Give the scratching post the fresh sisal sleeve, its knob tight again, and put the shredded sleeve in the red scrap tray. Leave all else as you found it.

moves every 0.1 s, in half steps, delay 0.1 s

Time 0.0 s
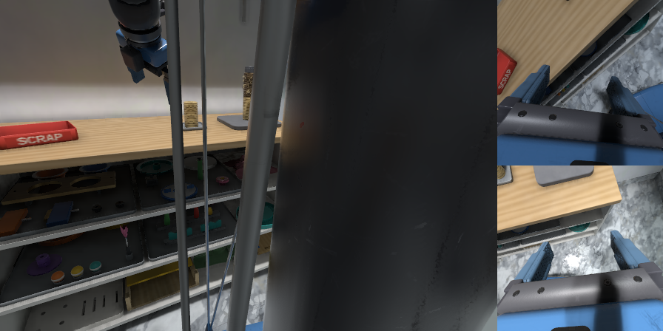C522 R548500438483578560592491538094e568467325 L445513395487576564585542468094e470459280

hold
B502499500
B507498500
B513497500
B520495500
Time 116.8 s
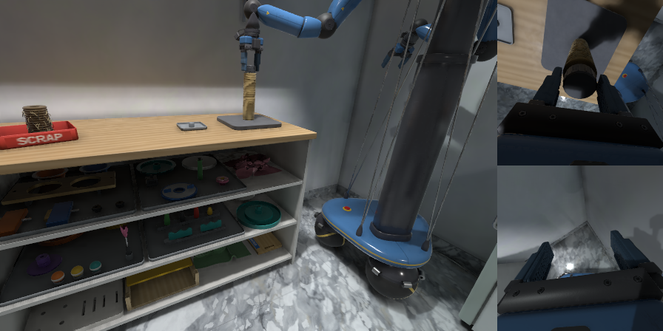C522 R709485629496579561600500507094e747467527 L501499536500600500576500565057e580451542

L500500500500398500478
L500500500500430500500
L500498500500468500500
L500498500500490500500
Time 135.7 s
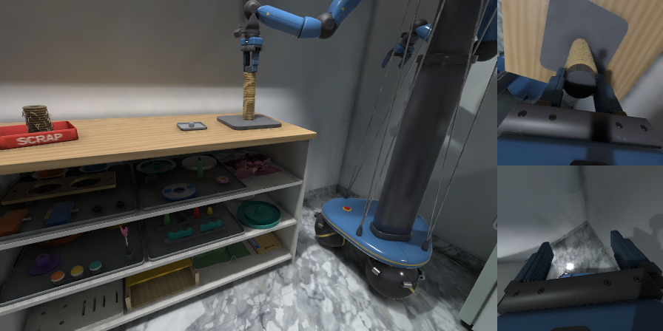C522 R709485629496579561600500507094e747467527 L501500536500600500439500579047e580451542

L502474500500500500540
L504452501500500502500
L513440505499502506500
L526442513500506512500
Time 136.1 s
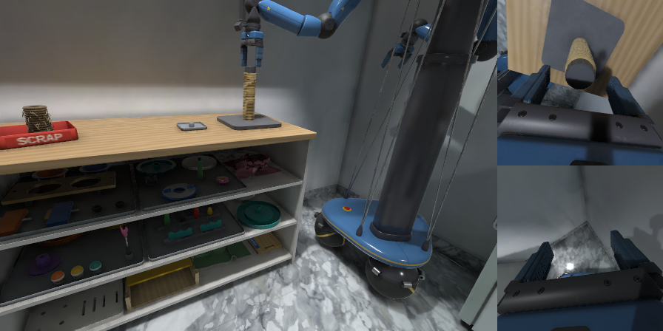C522 R709485629496579561600500507094e747467527 L501493536498600500439499580093e579451542

L548462526498510522500
L572484536496512532500
L589494546494516540500
L598494551492518543500
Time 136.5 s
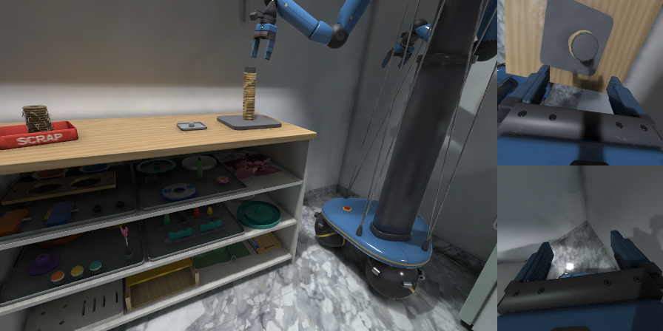C522 R709485629496579561600500507094e747467527 L513486542479598498447490584093e594460545

L602494552489518545500
L595494549490518543500
L574494539491514535500
L552496526493508525500
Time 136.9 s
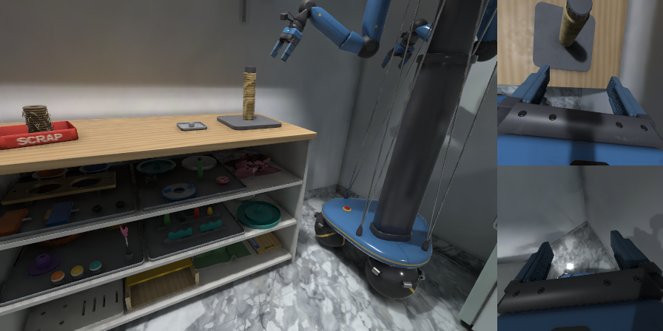C522 R710485629496579561600500507094e747467527 L534484553448586496464482591093e632468547

L526500513497504514500
L507502503
hold
hold
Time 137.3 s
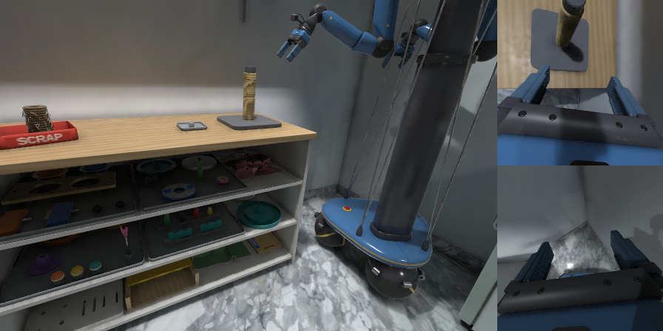C522 R710485629496579561600500507094e747467527 L539484556441580496468481593093e646467544

hold
hold
hold
L502500500
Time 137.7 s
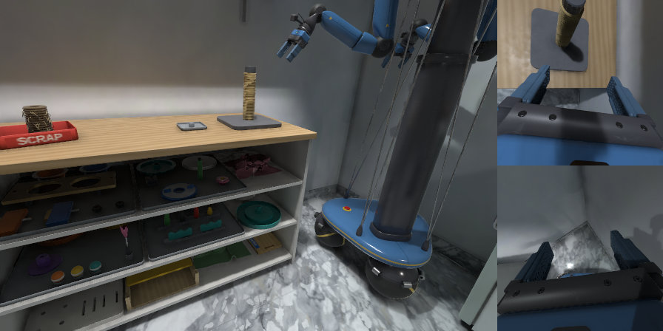C522 R709485629496579561600500507094e747467527 L539484556441581496468481593093e646467544

hold
hold
hold
hold
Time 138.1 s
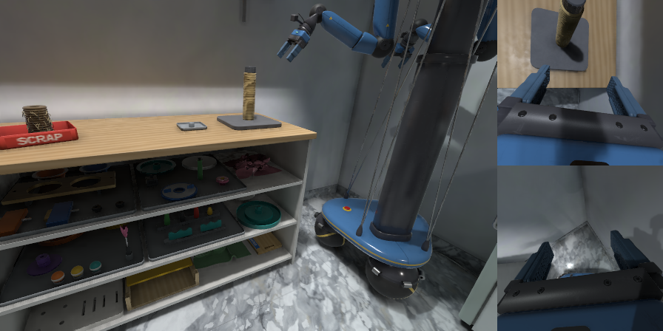C522 R709485629496579561600500507094e747467527 L539484556441581496468481593093e646467544

hold
hold
hold
hold
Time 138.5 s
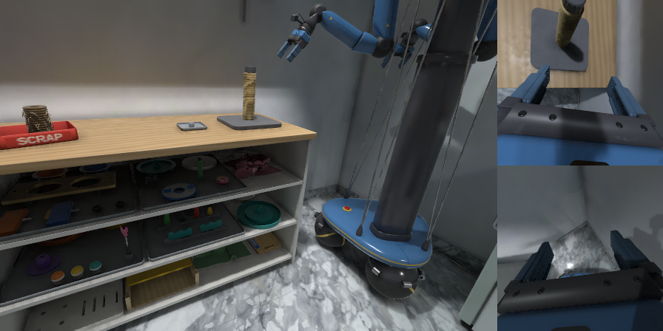C522 R710485629496579561600500507094e747467527 L539484556441581496468481593093e646467544

hold
